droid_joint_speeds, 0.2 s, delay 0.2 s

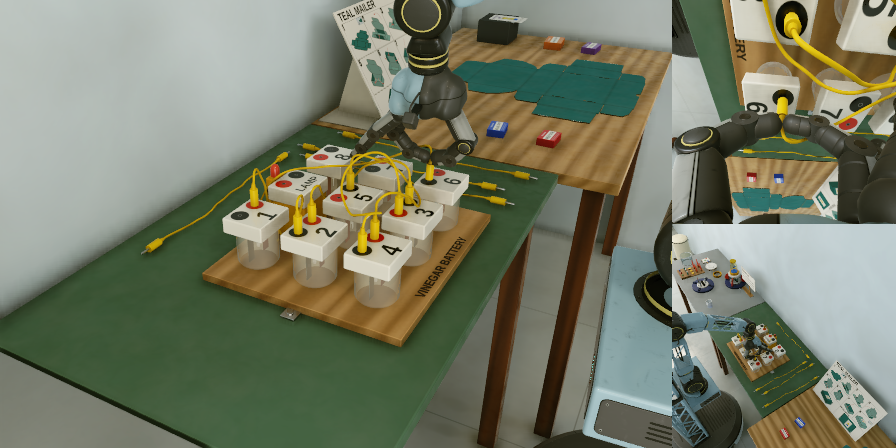R joints 8 -2 3 128 -17 54 8, 482 -101 139, -1 -24 -97, 100 -4 0, 0, tips 0 -15 158, 30 119 162, 0 9 160, -30 116 164. Torso joints 265. Base. Camera 215 894 598, 35 -80 -50, -92 -40 0

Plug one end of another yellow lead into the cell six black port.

[0.00, 0.07, 0.00, 0.05, -0.03, -0.11, 0.04, 1.00, 0.000, 0.006, -0.006, 0.000, -0.005, 0.003, 0.000, 0.000, 0.000, 0.000, 0.000, 0.000, -0.001, 0.000, 0.000, 0.00]
